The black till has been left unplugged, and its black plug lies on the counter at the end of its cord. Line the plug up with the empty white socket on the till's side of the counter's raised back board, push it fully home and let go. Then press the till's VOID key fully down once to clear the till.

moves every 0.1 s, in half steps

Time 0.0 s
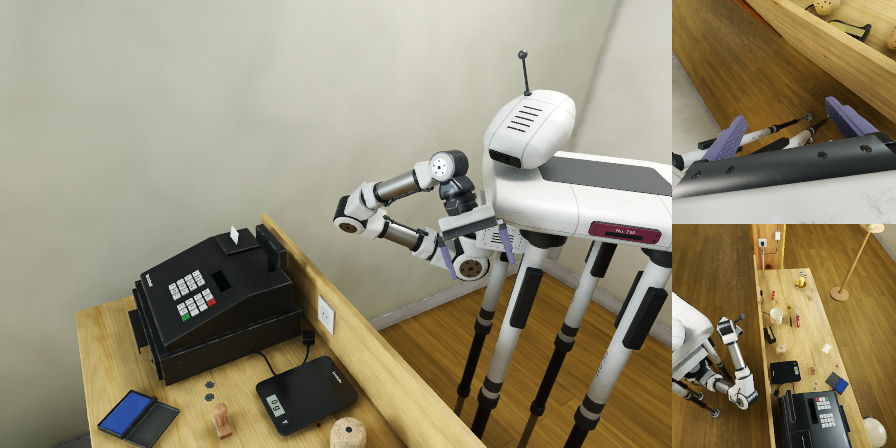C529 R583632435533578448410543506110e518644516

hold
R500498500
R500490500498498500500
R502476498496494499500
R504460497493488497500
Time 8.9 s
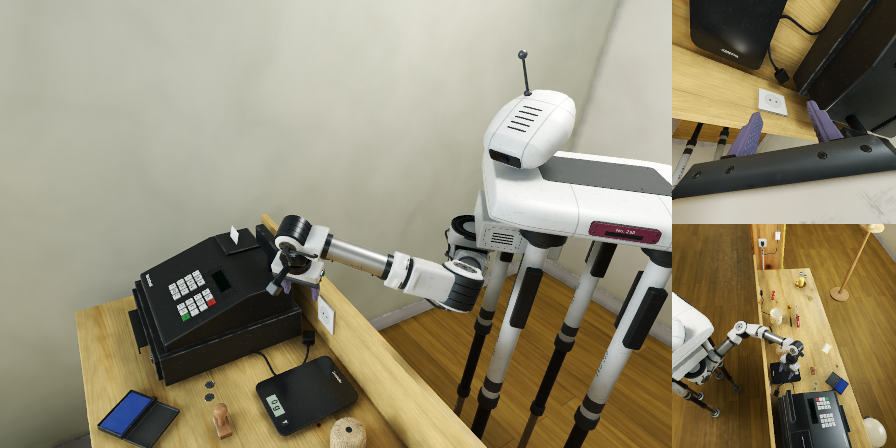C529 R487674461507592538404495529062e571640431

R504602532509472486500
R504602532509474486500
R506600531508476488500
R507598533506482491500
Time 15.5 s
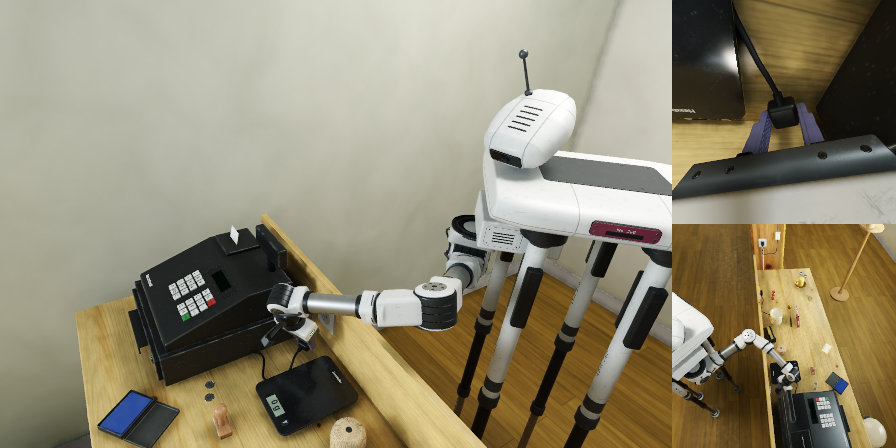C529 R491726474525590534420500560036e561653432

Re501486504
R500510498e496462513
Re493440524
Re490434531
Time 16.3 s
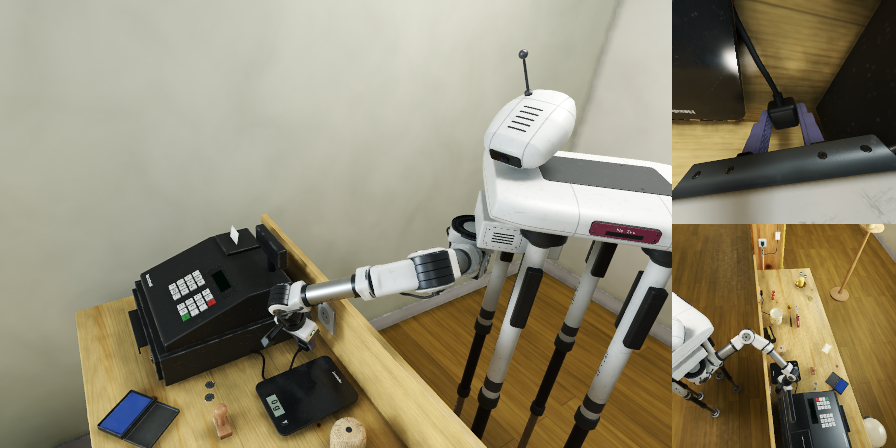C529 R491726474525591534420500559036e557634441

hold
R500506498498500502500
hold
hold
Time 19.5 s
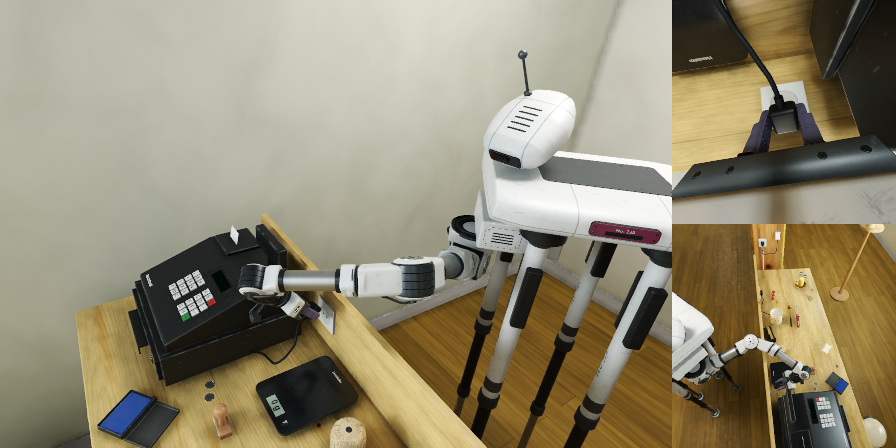C529 R494696475560569540443501582035e549643443

R504458509508518488500e478460543
R503468505507512493500e483446548
R502480502e490460533
Re497480515
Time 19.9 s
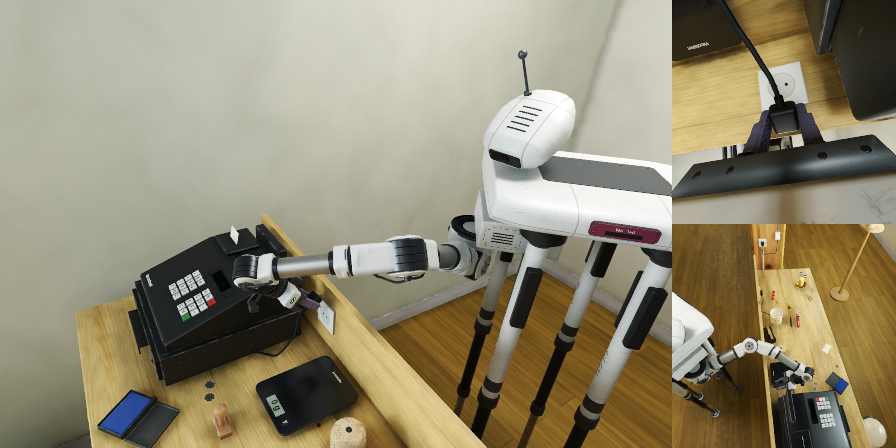C529 R495691476565565539448501586035e545634451

R500500500
hold
hold
hold
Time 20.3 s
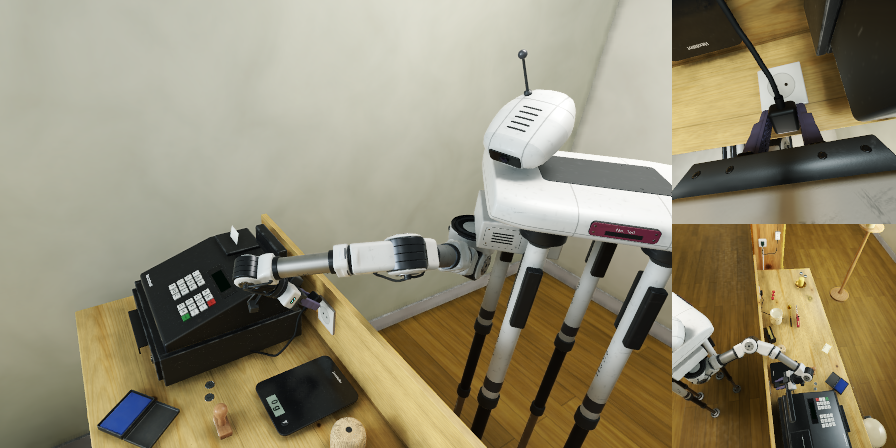C529 R494691476565565539448501586035e545634452

R511494506500500502508e516496489
R523488512499500504500e528492478
R527490515499500504500e532492475
R523498514e522500479
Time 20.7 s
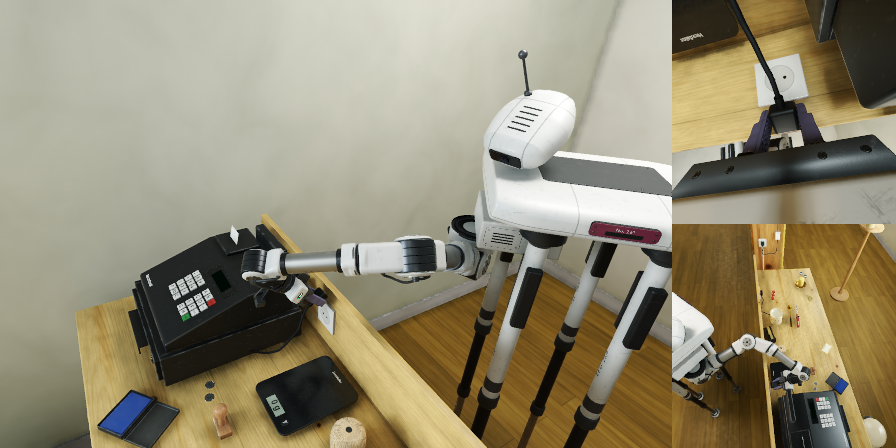C529 R499689478563567538448500586035e549632448

R514508507e511510484
R505514503500500500508e504516487
R498516500
R496516499
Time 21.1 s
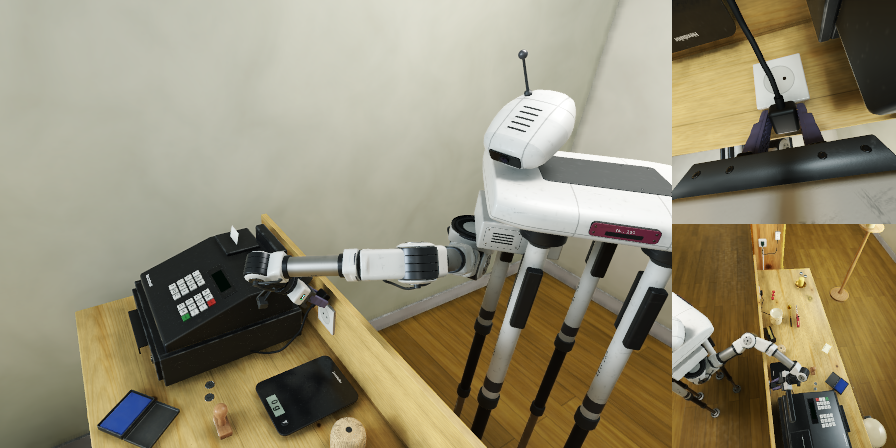C529 R500691479564567538449500586036e550635446

R495520497500500500508
R495522497500500500508
R495518497498500502500
R495516497
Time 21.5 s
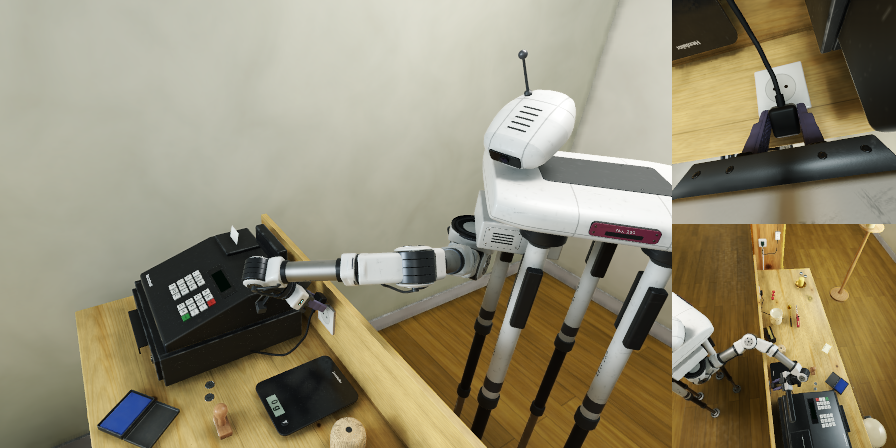C529 R499694478563567538448500586036e549637446

R496516499
R498516498500500500500
R500516500
R500518500
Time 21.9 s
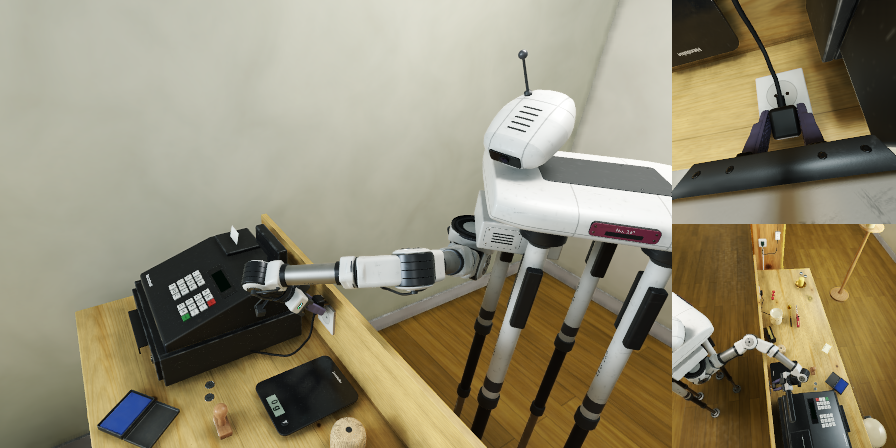C529 R498697478563567539448500586036e549638445

R502518500
R500516500
R495512497
R488506492
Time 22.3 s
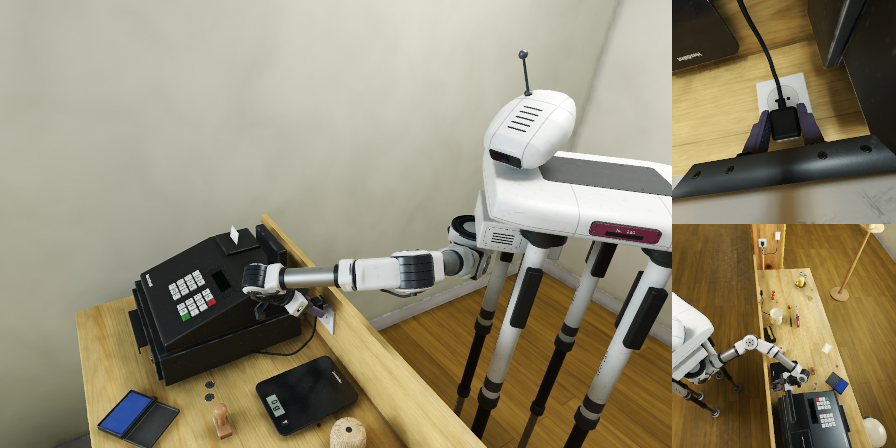C529 R498699478564567539448499586036e548640445

R482502489
R482500489
R486496493
R491498496
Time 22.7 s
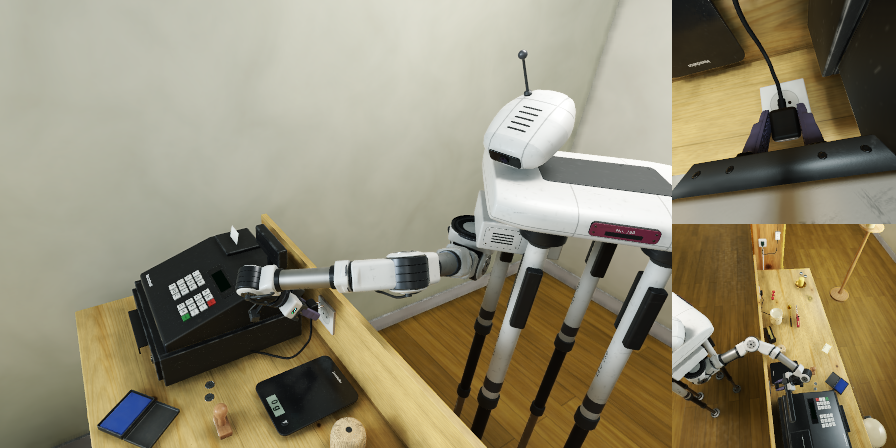C529 R494699476563567538448500586036e546641446

hold
hold
hold
R502518500500500500490
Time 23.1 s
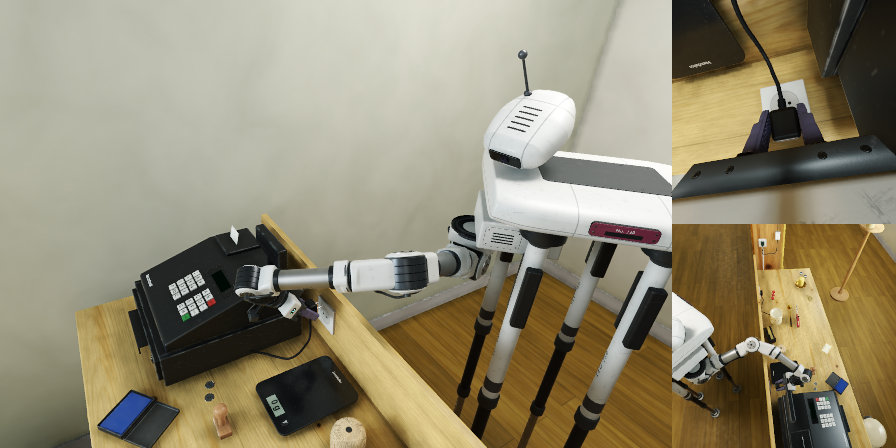C529 R494699475563568538448500586036e546641447

R502538498498500502500
R502550498497500505500
R502546502497502505500
R509530504
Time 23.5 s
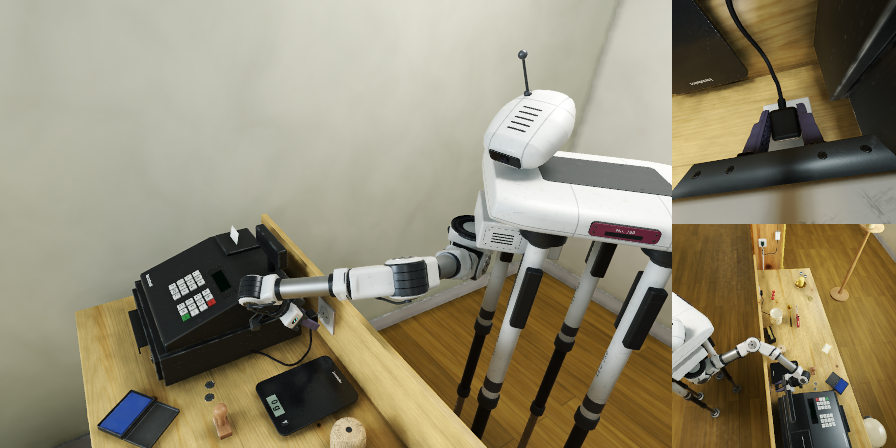C529 R495709475562570536449500586035e546644445

R514516509500500502500
R516504509
R514500509
R512500508
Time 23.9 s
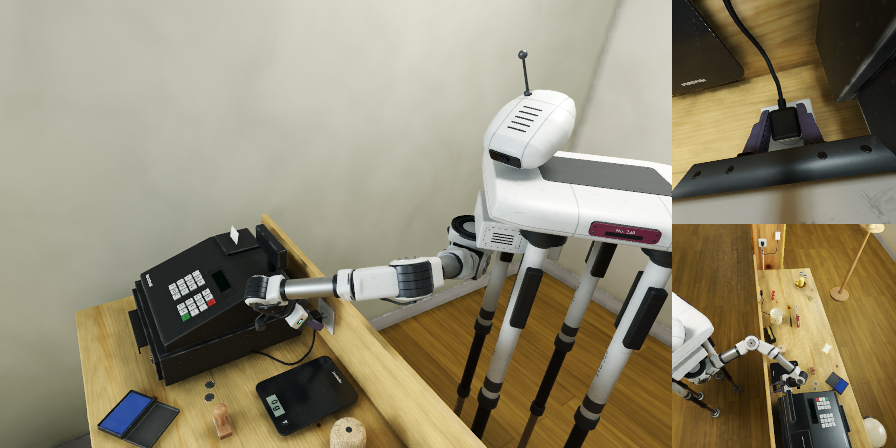C529 R498710477561570537449500586035e548644443

R511500506
hold
hold
hold
R509498504502500498500
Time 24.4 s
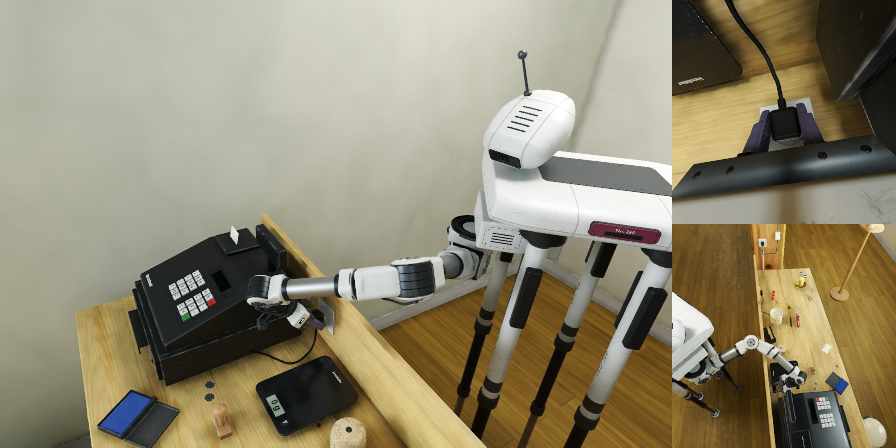C529 R498710478561570537448500586035e549643443

R514498507503500495500
R518498511503500493500
R521498512503500493500
R523498514505502493500
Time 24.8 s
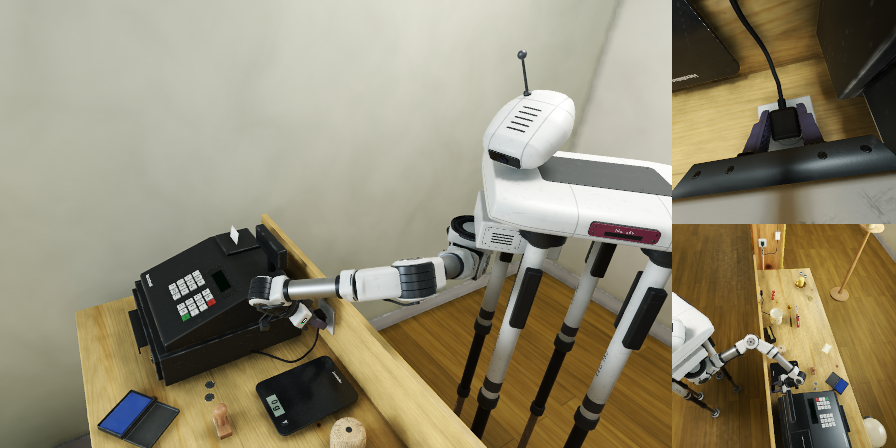C529 R500710479561569538448499585035e550643442

R527498515
R532500518504502491500
R532500518504502491500
R532500518506502489500
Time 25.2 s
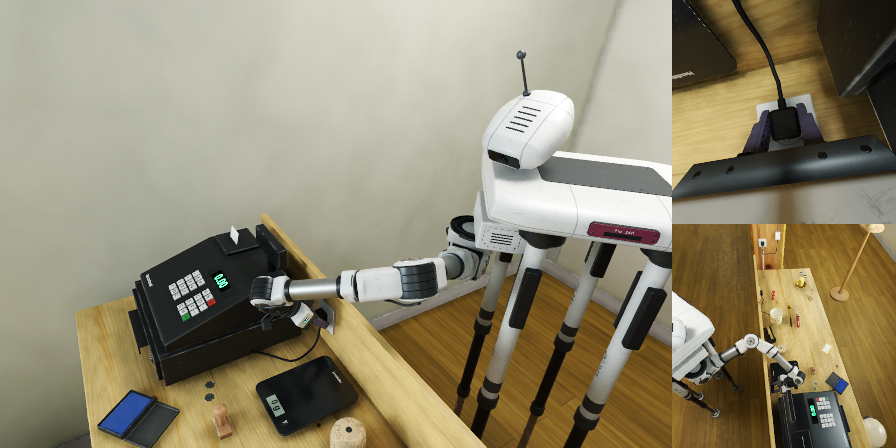C529 R501710479562568539448499585035e551642442

R532500518504502491500
R521500512503502493500
R511500506501502496500
R509500504502500498500
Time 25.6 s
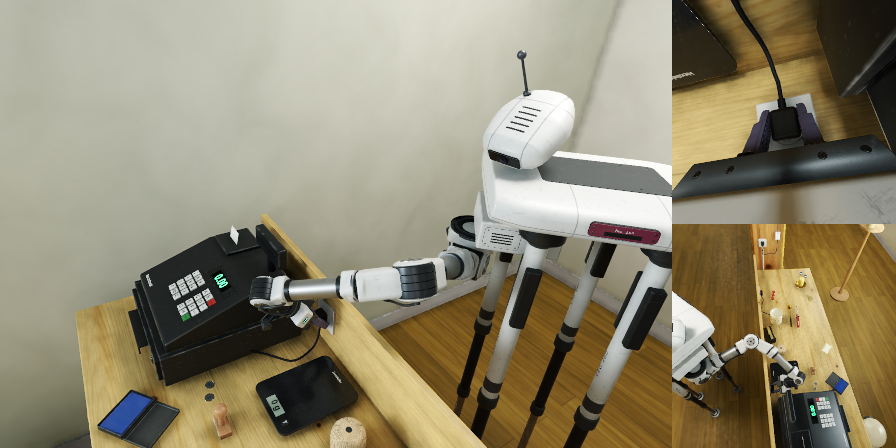C529 R501710479562568538448499586035e550643442

hold
hold
R504498501
R502498502500500500513
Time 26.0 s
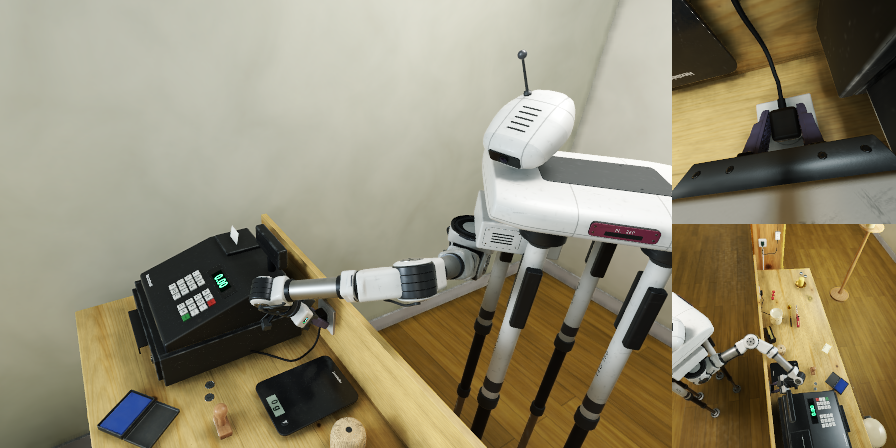C529 R501710479562568538448499586035e550643442

R502498500
hold
hold
hold
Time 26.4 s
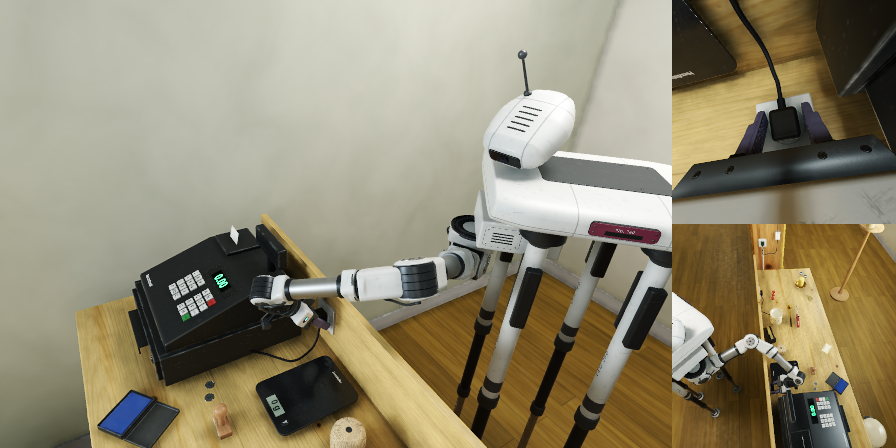C529 R501709479562569538448499586048e550643442

hold
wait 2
R488494492497500505500e498486509
R474486483493500514500e498478511
R458476476486500521500
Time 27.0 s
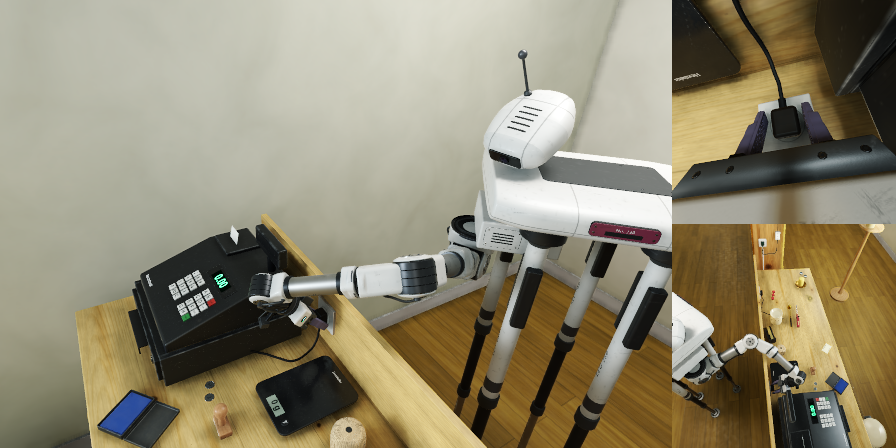C529 R499708478559572537448499586048e550641443

R451472469483502528460
R447466470484504530460
R451460469484506532460e512482500
R454456473482508534500e518498486
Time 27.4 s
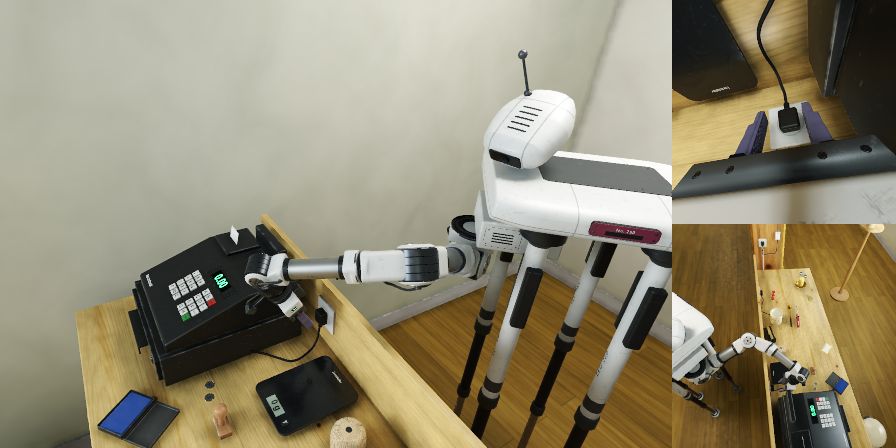C529 R488701472544586526451499587048e551635445

R453454471482508534500e516496489
R454454473484508532462e515496491
R454454474484508532500e512502489
R453456477484510534500e512504489
